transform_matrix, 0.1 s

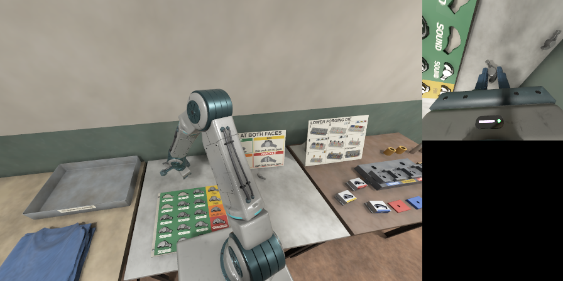R 516 162 69, 23 -8 -97, 89 43 18, 20. Base. Camera 4 131 787, 71 -18 -68, -24 -97 0
matrix: -0.404 0.885 0.231 0.516 0.900 0.430 -0.076 0.162 -0.167 0.177 -0.970 0.069; gripper: 0.020
base: 0.000 0.000 0.000

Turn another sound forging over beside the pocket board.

matrix: -0.397 0.872 0.287 0.515 0.854 0.466 -0.233 0.154 -0.337 0.153 -0.929 0.070; gripper: 0.018
